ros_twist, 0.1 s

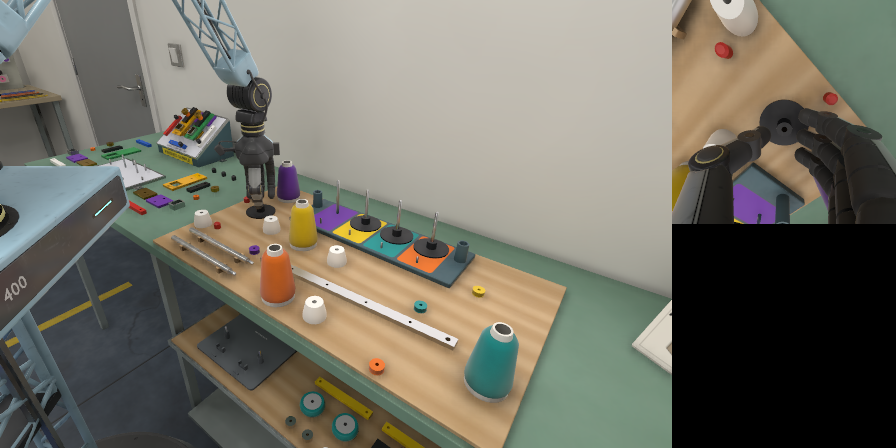R 353 565 61, 1 0 -100, -4 100 0, 34, tips 0 -30 176, 30 28 178, 0 27 178, -30 27 178. Base. Camera 531 -416 526, 3 87 -49, 100 -3 2

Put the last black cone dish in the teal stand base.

twist: {linear: {x: 0.007, y: -0.005, z: -0.055}, angular: {x: 0.00, y: 0.00, z: 0.00}}
gripper: {position: 0.025}
thumb: {thumb_x: 0.000, thumb_y: 0.030, thumb_z: 0.000}
index: {index_x: 0.000, index_y: -0.030, index_z: 0.000}
middle: {middle_x: 0.000, middle_y: -0.030, middle_z: 0.000}
ring: {ring_x: 0.000, ring_y: -0.030, ring_z: 0.000}
cmd_vel: {linear: {x: 0.000, y: 0.000}, angular: {z: 0.00}}
